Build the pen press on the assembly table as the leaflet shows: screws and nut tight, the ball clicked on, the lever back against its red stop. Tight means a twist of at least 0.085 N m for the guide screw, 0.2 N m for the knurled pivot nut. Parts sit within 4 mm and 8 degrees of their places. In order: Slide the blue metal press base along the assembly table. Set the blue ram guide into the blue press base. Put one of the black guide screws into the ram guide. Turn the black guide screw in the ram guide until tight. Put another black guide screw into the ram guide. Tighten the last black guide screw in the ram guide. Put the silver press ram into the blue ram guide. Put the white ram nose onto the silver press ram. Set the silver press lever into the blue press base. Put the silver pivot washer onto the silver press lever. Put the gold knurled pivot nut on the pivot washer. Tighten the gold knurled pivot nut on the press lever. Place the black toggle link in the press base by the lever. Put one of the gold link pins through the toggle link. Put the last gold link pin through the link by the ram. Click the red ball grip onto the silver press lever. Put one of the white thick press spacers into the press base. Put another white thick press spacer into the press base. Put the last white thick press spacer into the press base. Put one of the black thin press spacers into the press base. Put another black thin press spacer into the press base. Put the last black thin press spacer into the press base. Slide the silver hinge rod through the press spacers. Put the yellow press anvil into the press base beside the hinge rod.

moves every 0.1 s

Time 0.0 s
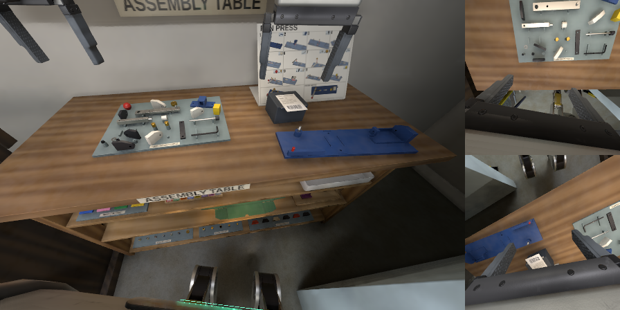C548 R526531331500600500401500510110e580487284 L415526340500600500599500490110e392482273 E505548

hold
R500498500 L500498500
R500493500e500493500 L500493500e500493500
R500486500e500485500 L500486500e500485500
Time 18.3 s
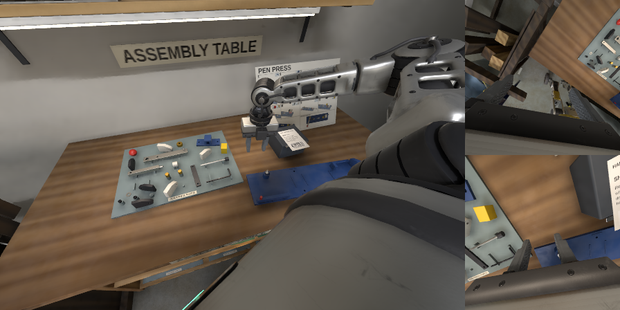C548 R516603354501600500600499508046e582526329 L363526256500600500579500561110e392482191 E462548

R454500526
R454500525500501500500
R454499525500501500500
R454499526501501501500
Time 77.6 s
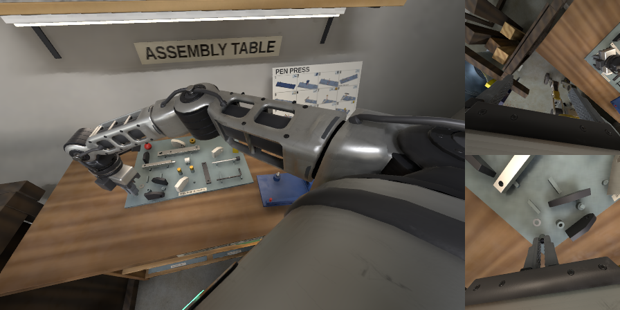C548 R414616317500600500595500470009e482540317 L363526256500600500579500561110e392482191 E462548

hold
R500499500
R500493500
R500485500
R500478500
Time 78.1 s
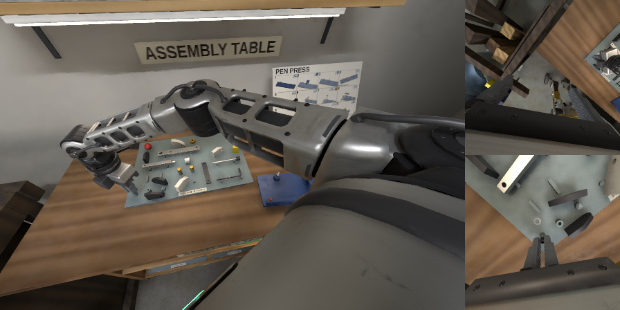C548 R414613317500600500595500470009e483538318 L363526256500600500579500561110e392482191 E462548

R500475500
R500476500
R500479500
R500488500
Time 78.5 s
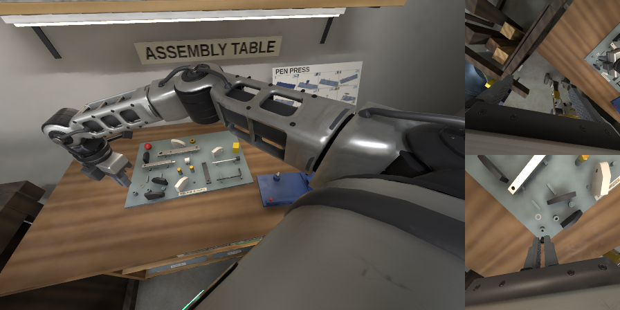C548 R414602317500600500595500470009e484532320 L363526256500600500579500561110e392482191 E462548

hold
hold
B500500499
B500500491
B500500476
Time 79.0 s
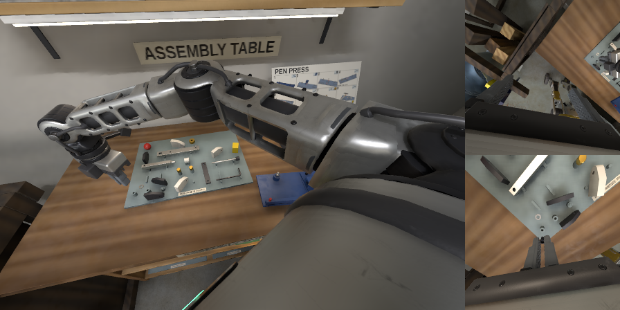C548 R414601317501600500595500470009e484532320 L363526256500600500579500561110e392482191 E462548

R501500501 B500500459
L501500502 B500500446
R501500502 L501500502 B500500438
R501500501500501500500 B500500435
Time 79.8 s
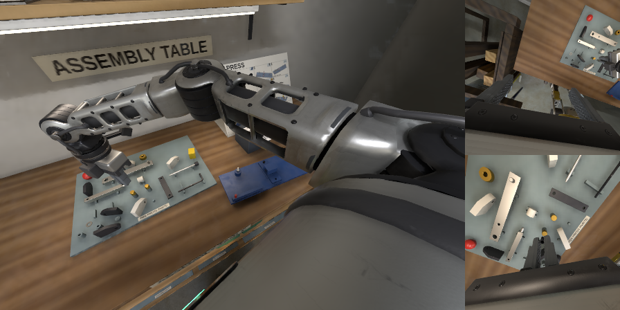C548 R414601317500600500595500469009e484531320 L363526256500600500579500561110e392482191 E462548

B500500490
R499500498500499500500 L499500498
hold
hold
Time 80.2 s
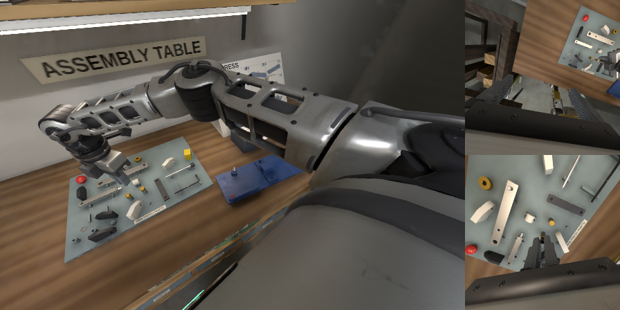C548 R414601317500600500595500469009e484532320 L363526256500600500579500561110e392482191 E462548

hold
R513500502500487500500
R526500503500474500500
R534499505500466500500
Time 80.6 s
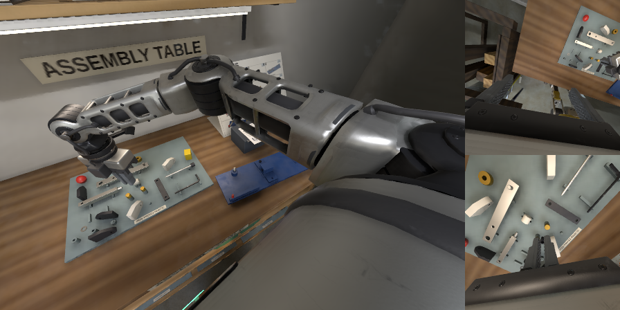C548 R419601317500600500599500489009e489530325 L363526256500600500579500561110e392482191 E462548

R538499506500462500500
R540500506499460499500
R541500505499460499500
R540500505500460499500
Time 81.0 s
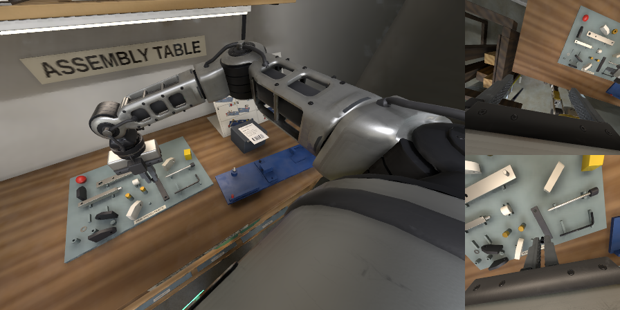C548 R437601320500600500588500547009e505528335 L363526256500600500579500561110e392482191 E462548

R540500506500460500500
R540500505499460500500
R540500505499460499500
R540500505500459499500
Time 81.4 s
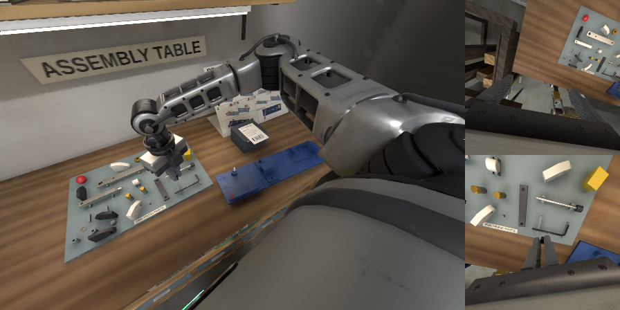C548 R454601322500600500545500589009e521527341 L363526256500600500579500561110e392482191 E462548

R540500505500459500500e537494506
R540500506500460500500e538494504
R540500505500460499500e538497502
R539500505500459499500e539498500
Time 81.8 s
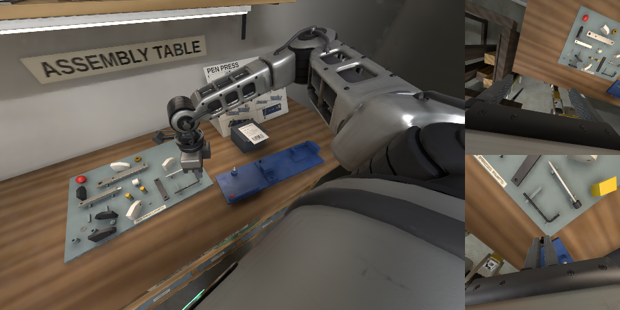C548 R472601324500600500484500599009e539525343 L363525256500600500579500561110e392482191 E462548

R540500505499459499500e539499497
R540500506499460499500e542497495
R540500506500460500500
R540500505500459500500
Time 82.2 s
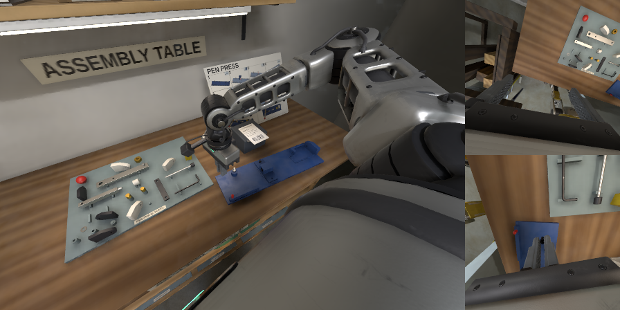C548 R490601326500600500430500571009e557524340 L363526256500600500579500561110e392482191 E462548

R540500505500459499500
R540500505500460499500
R540500505500460499500
R540500505499459500500
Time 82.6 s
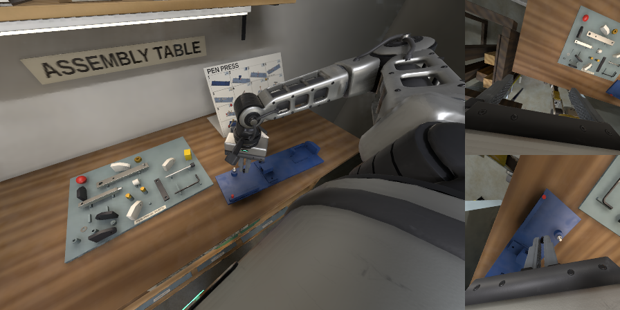C548 R506601328500600500403500525008e577526332 L363526256500600500579500561110e392482191 E462548

R540500506499459500500
R540500505500459499500
R539501505500460499500
R533508505500466499500
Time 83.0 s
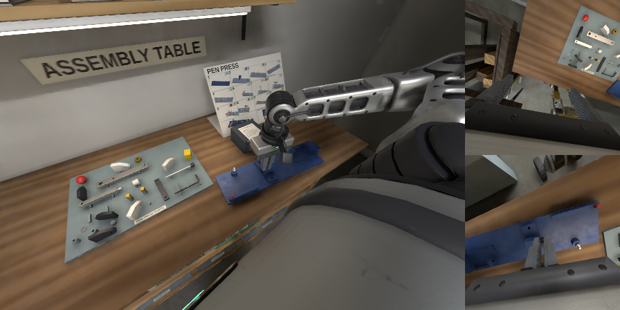C548 R526601330500600500410500457008e594530317 L363526256500600500579500561110e392482191 E462548

R526515503500473500500e518507477
R515519502500484500500e508504489
R504519501e499500502
R500513500e496499505
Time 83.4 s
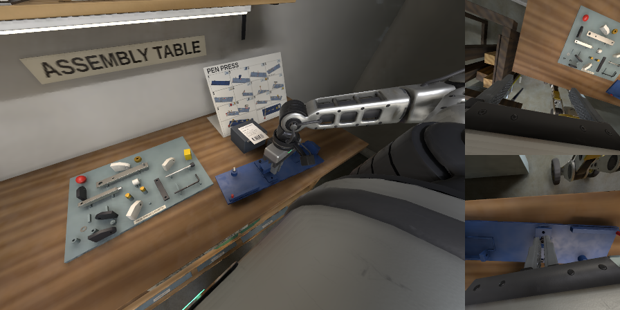C548 R533609331500600500424500435008e598531312 L363525256500600500579500561110e392482191 E462548

hold
hold
hold
hold
hold
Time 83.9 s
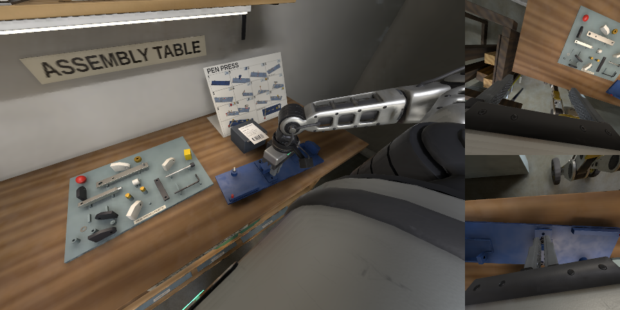C548 R533610331501600500424500435008e598531313 L363526256500600500579500561110e392482191 E462548

R499501500500492500500
R498503499500484500500
R499505499500482500500
R500506500500483500500
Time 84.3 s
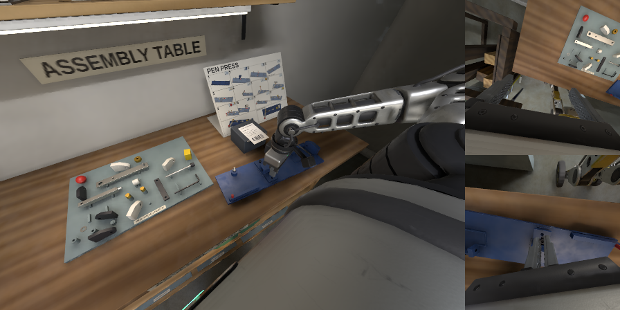C548 R532611331501600500437500422008e597531313 L363526256500600500579500561110e392482191 E462548

R500506501500484501500
R500506500500485501500
R500507499500491500500
R500508500
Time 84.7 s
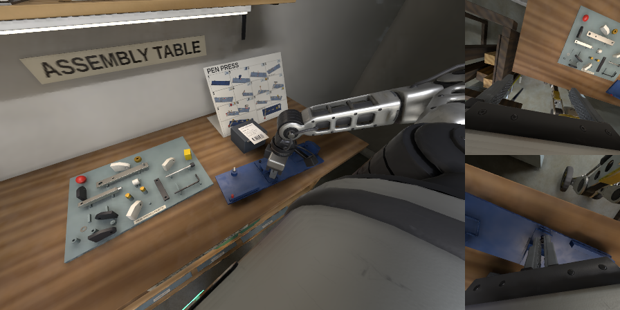C548 R532614331500600500454500411008e597531314 L363526256500600500579500561110e392482191 E462548

R500505500
hold
hold
hold
R500503501
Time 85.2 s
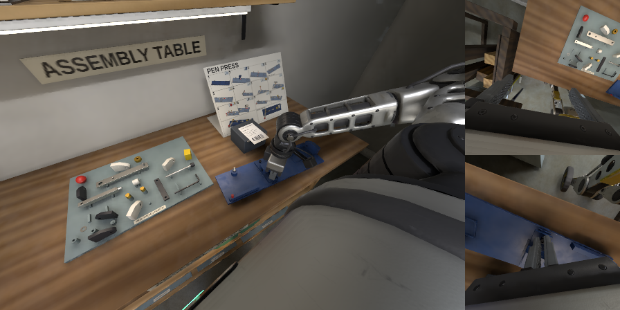C548 R532615331500600500454500411008e596531315 L363526256500600500579500561110e392482191 E462548

R500505501500503500500
R500503500500522500500
R500503500500543500500
R500503500500553500500
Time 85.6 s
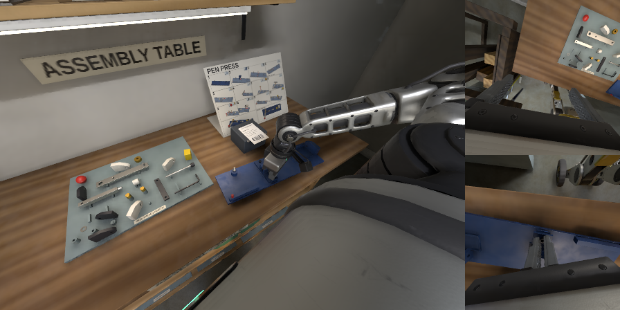C548 R532616331500600500428500431008e596531315 L363526256500600500579500561110e392482191 E462548

R499503500500554500500
R499503500500554500500
R499503500500555500500
R499503500500555500500
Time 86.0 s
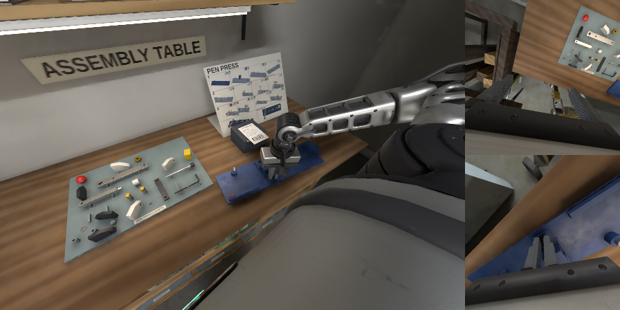C548 R532616331501600500400501506008e596531316 L363526256500600500579500561110e392482191 E462548

R499503500500554500500
R499503500500554500500
R499503500500554500500
R498503500501554500500
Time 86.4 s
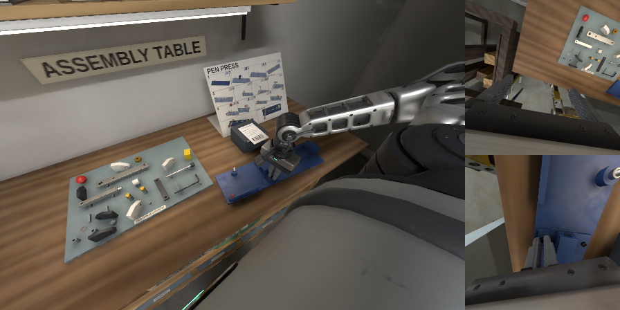C548 R533616331501600499436501577008e596531316 L363526256500600500579500561110e392482191 E462548

R498503500501555500500
R498503500500555501500
R498503500500554501500
R498503500501554501500
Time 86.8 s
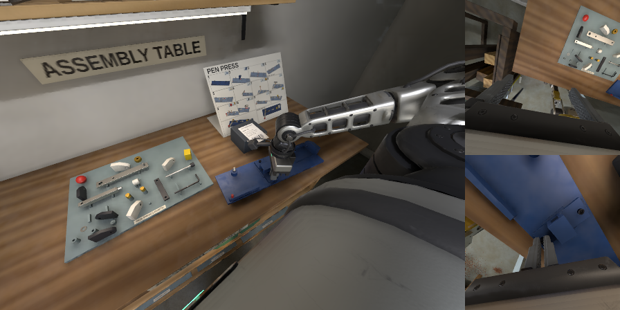C548 R533616331501600499513501599008e596531316 L363526256500600500579500561110e392482191 E462548

R498503500501554501500
R498503500500555501500
R498503500500555500500
R498503501500554500500
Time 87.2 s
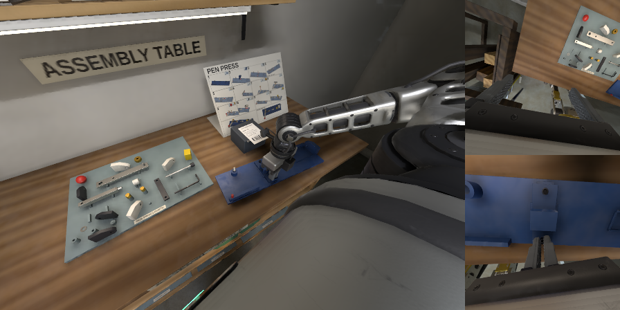C548 R533616331501600499582500557008e596531316 L363526256500600500579500561110e392482191 E462548

R498503501500554501500
R498503501501554501500
R499503501501554500500
R499503501500555500500
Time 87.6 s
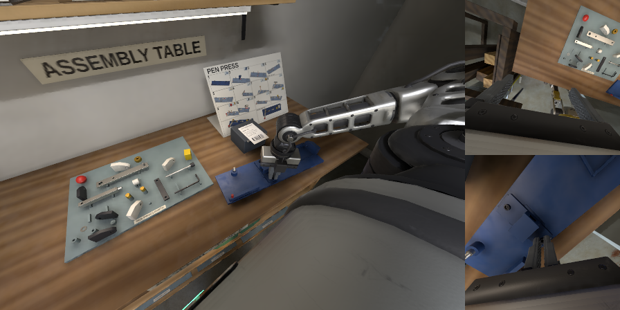C548 R532616331500600500598500480008e596530316 L363526256500600500579500561110e392482191 E462548

R499503501500555500500
R499503501500554500500
R499503501500554500500
R499503501500555500500
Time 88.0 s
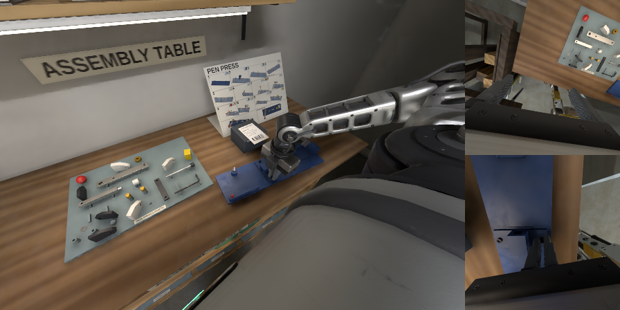C548 R532616331500600500551500414008e596530316 L363526256500600500579500561110e392482191 E462548

R499503501500551500511
R499503501500531500500
R500502500500507500500
R500500499500479500500
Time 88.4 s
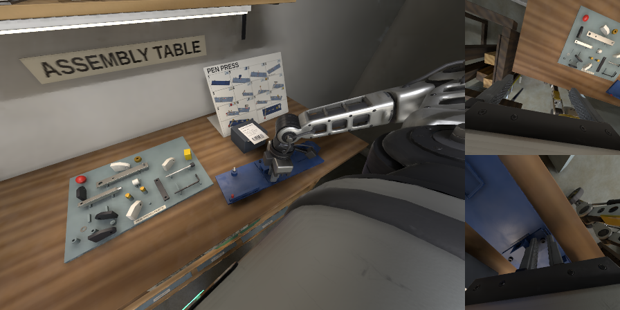C548 R532617331500600500507500400019e595530316 L363526256500600500579500561110e392482191 E462548

R500499499500456500500
R500500500500447500500
R500500500500446500500
R500500500500446501500
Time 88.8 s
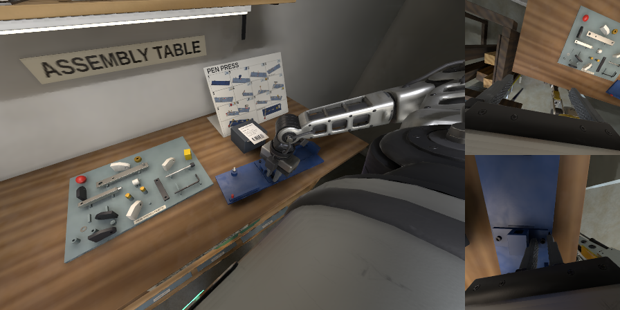C548 R532617331500600500572500431019e595530316 L363525256500600500579500561110e392482191 E462548

R500500500500445501500
R500500500500445500500
R500500500500446500500
R500500500500446500500
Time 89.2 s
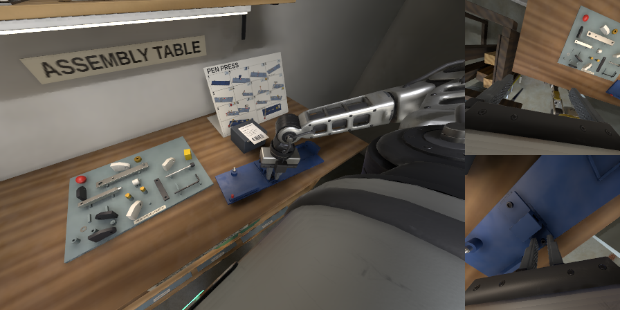C548 R532617331500600499600500507019e595530316 L363526256500600500579500561110e392482191 E462548

R501500500500445500500
R500499500500445500500
R500499500500446500500
R500500500500446500500
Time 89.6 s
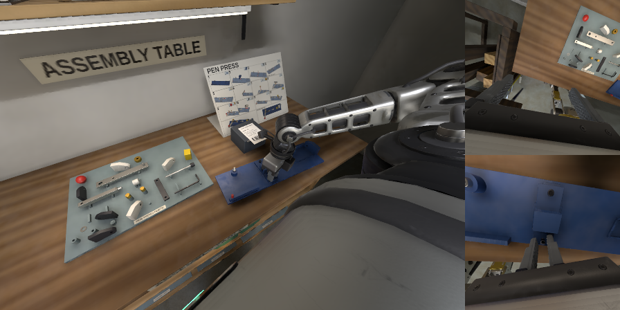C548 R532616331500600500562500579019e595530316 L363526256500600500579500561110e392482191 E462548

R500500500500446500500
R500500500500445500500
R500500500499445500500
R500500500499446500500
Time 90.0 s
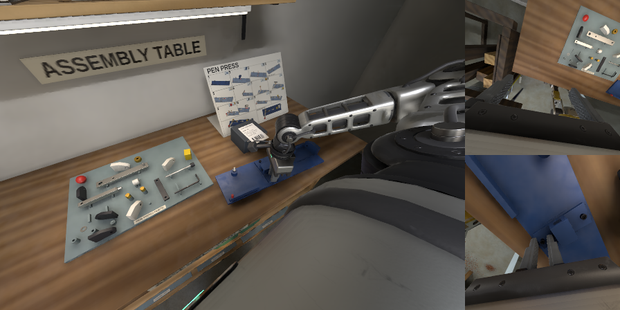C548 R532616331501600500483501599019e595530316 L363526256500600500579500561110e392482191 E462548

R500500500500446500500
R500500500500445500500
R500500500500445500500
R500500500500446500500
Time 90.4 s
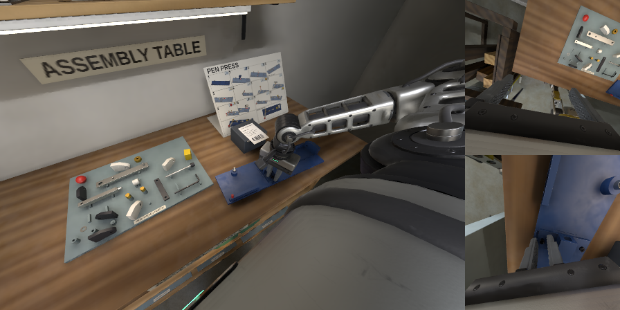C548 R532616331501600500416500554019e595530316 L363526256500600500579500561110e392482191 E462548

R501500500499446500500e501500499
R500500500499446500500
R500500501500446500500
R500500500500445500500
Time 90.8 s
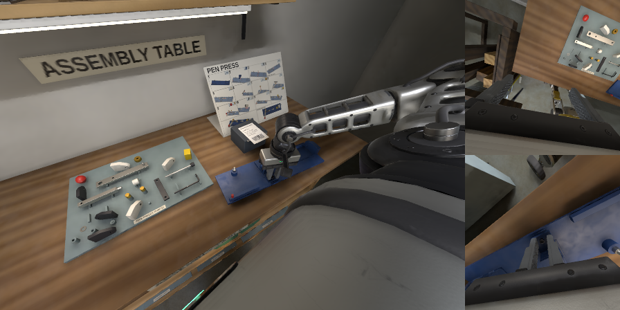C548 R532616331501600500403501474019e595530316 L363525256500600500579500561110e392482191 E462548

R500500500500445500500
R500500500500446500500e500499500
R500499500500450500500e500500500
R500500500499469500500e500500500
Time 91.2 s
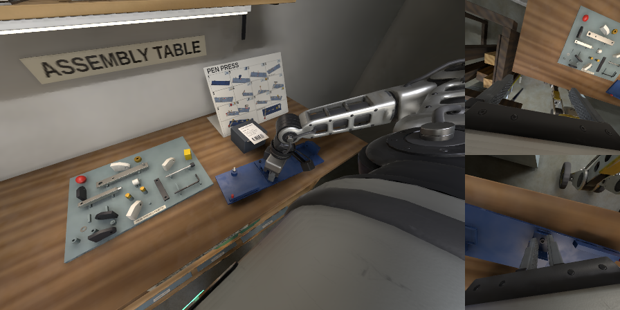C548 R532616331500600501452501412019e596530316 L363525256500600500579500561110e392482191 E462548

R500500500499489500500e500500500
R500500500500498500500e500500500
Re500500500
hold
